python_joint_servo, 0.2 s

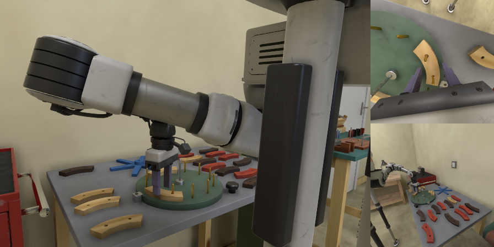R joints -73 107 95 135 81 75 -88, 580 37 52, 0 0 -100, -47 88 0, 50. Torso joints 642. Base. Camera -18 392 351, 80 -58 -15, -59 -81 3
arm.servo_j([-1.280, 1.864, 1.654, 2.356, 1.421, 1.306, -1.537])
arm.gripper.move(0.050)
torso.move(0.642)
base.move(0.000, 0.000, 0.000)

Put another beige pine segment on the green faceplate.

arm.servo_j([-1.330, 1.881, 1.560, 2.317, 1.336, 1.367, -1.266])
